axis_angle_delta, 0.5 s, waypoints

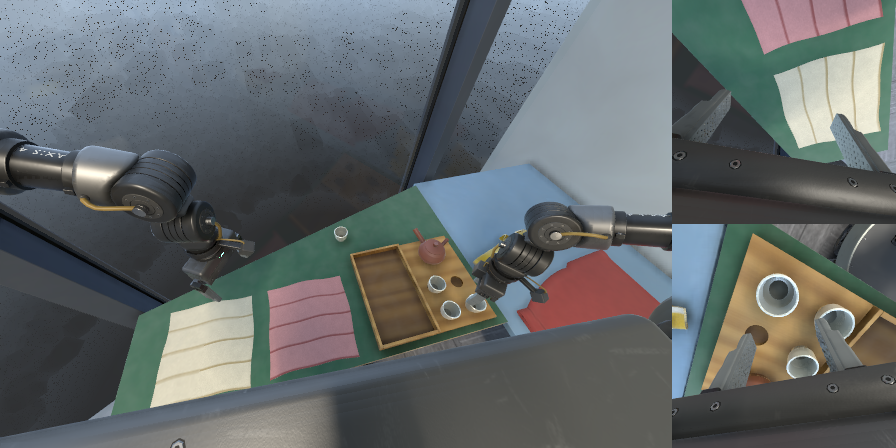R 295 -449 105, 0 0 -100, -70 71 0, 66. L 399 204 223, 0 0 -100, -89 45 0, 110. Base. Camera 121 -13 733, 60 -10 -79, -16 -99 0

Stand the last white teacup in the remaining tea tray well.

right position: 11.8 12.8 0.1; rotation: 0.72 0.68 0.13 0.1; gripper: 6.9
left position: 0.2 0.0 -0.1; rotation: -0.24 0.97 -0.03 0.1
base: 0.0 0.0 0.0
